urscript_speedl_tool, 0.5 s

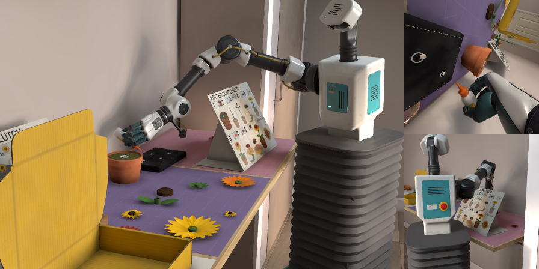R -257 470 1816, -91 39 13, -6 20 -98, 28, tips 15 24 124, 21 67 125, 5 68 125, -12 63 121, -28 64 109. Base. Camera 573, 0 24 97, 100 -2 0

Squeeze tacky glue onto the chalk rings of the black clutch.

speedl(in_tool([0.000, 0.000, -0.002, 0.00, 0.00, 0.00]), a=5)
rq_move(219)
set_thumb([0.000, 0.000, 0.000])
set_index([0.000, 0.000, 0.000])
set_middle([0.000, 0.000, 0.000])
set_ring([-0.001, 0.002, 0.000])
set_little([0.000, 0.000, 0.000])
set_base([0.000, 0.000, 0.000])
